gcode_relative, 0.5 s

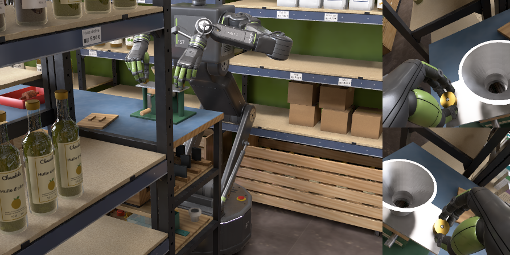R 505 30 136, -2 19 -98, 99 11 0, 18, tips 15 31 124, 23 65 125, 6 63 125, -10 43 56, -22 42 51. L 503 194 133, 3 -19 -98, -98 -19 0, 17, tips 16 -32 124, 25 -63 125, 5 -65 124, -10 -40 63, -21 -39 57. Base. Camera 2108 1171 607, -82 -48 -32, -50 86 -1

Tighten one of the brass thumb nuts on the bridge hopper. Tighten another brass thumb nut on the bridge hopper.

T1 G91 G1 X-0.3 Y0.4 Z0.1 A0.0 B0.0 C0.0 S3.0
T2 G91 G1 X0.2 Y-0.1 Z-0.3 A0.0 B0.1 C-18.1 S1.5
T2 M100 (thumb) -2.9 5.5 5.4
T2 M100 (index) -0.3 -2.2 2.2
T2 M100 (middle) 0.3 -3.1 2.6
T2 M100 (ring) 0.2 -0.3 -4.2
T2 M100 (little) 0.0 -0.3 -3.7
